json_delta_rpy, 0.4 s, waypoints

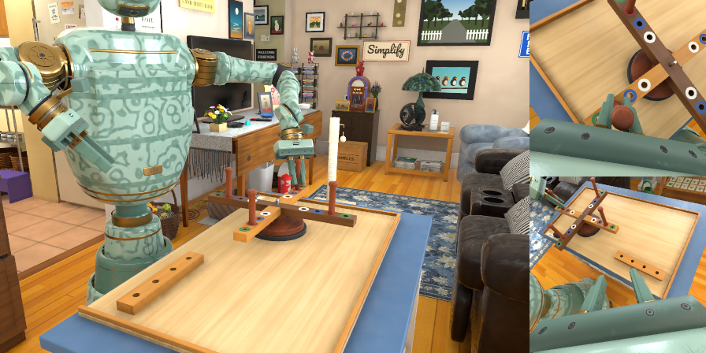R 397 -241 1033, 34 58 -74, 87 -50 0, 42. L 429 315 889, 41 -23 -88, -48 -88 0, 15. Base. Camera 1180 -584 1230, -68 68 -27, 71 71 1

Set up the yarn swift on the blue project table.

{"right": {"position": {"x": 0.1, "y": -0.2, "z": -0.1}}, "left": {"position": {"x": 0.6, "y": 0.1, "z": -8.1}, "grip": 0.00}, "base": {"forward": -0.1, "left": -0.1, "turn_left": 0.0}}
